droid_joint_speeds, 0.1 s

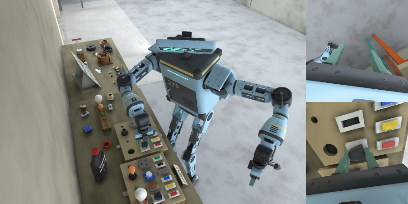R joints 97 4 -98 76 -96 79 10, 478 37 98, 0 1 -100, -90 44 1, 39. L joints 66 106 -80 99 96 -60 96, 249 646 107, 0 1 -100, 97 24 0, 68. Torso joints 480. Base. Camera 1151 802 1258, -55 -55 -63, -70 72 -2

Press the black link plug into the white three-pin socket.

[-0.06, -0.05, -0.09, -0.04, -0.11, -0.05, -0.04, 1.00, 0.00, 0.00, 0.00, 0.00, 0.00, 0.00, 0.00, 0.38, 0.000, 0.000, 0.000, 0.00]
